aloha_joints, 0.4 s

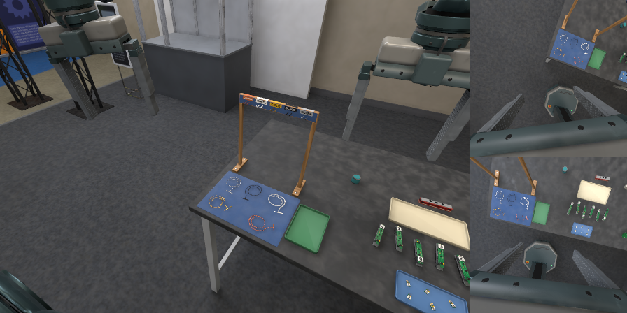R joints 113 22 -86 93 -68 101 -106, 570 -56 481, 0 0 -100, 0 -100 0, 128. L joints -2 116 23 114 123 -90 55, 429 449 495, 7 -8 -99, 39 -92 10, 128. Torso joints 793. Camera 132 40 727, 70 34 -62, 44 -90 0
[-0.043, 2.022, 0.399, 1.996, 2.153, -1.572, 0.963, 1.00, 1.970, 0.376, -1.504, 1.625, -1.184, 1.756, -1.843, 1.00, 0.793]

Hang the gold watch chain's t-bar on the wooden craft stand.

[0.183, 1.887, 0.104, 1.988, 2.074, -1.544, 1.085, 1.00, 1.970, 0.376, -1.504, 1.624, -1.184, 1.757, -1.844, 1.00, 0.793]
